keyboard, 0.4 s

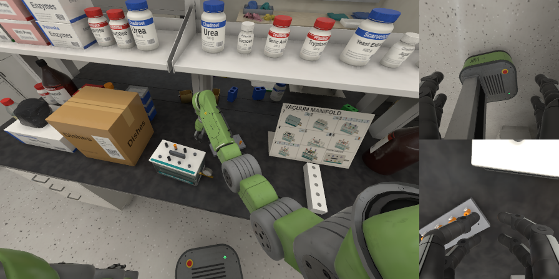R -18 648 520, 1 100 6, -98 0 19, 25, tips 19 -21 147, 18 20 147, -18 20 147, -18 -20 147. L -440 990 -72, 29 96 -3, 12 0 99, 126, tips 18 74 147, 18 -74 147, -18 -74 147, -18 74 147. Base. Head -8 51. Camera 1684, 0 78 62, 100 0 0

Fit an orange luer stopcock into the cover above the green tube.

R> d50 f53 w20 k3 q7
